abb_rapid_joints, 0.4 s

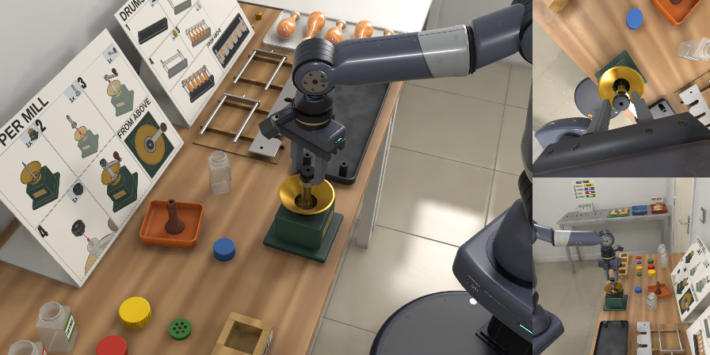R joints 44 24 77 0 79 -52, 380 -308 167, 0 0 -100, 14 -99 0, 39. Torso joints 440. Camera 975 278 976, -46 -54 -70, -76 64 0
MoveAbsJ [43.9,23.6,76.8,-0.1,79.5,-51.9], vmax, fine, tool0;
g_MoveTo 39.2;
Set_torso [440.0];

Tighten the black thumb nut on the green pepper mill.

MoveAbsJ [43.9,23.7,76.6,0.1,79.6,-106.0], vmax, fine, tool0;
